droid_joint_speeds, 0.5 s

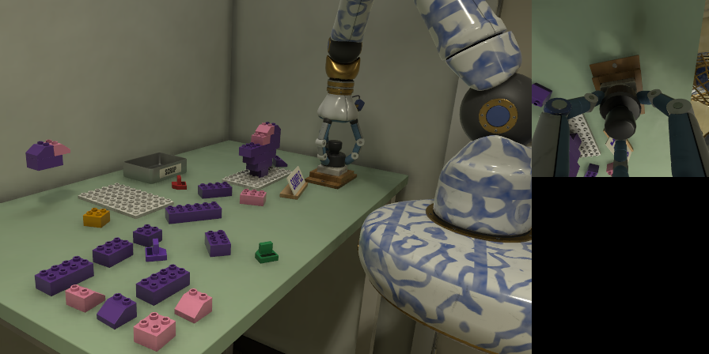R joints 9 31 -42 113 29 46 162, 372 -283 56, 0 -1 -100, -66 75 -1, 48, tips 0 -33 146, 28 17 146, -26 15 145. Torso joints 434. Base. Camera 113 745 323, 37 -88 -30, -92 -40 5

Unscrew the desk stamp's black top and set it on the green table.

[0.15, -0.06, 0.20, 0.00, -0.14, -0.04, -0.72, 0.77, 0.000, -0.004, 0.002, 0.004, 0.000, 0.002, -0.002, 0.002, 0.004, 0.000, 0.000, 0.000, 0.000]
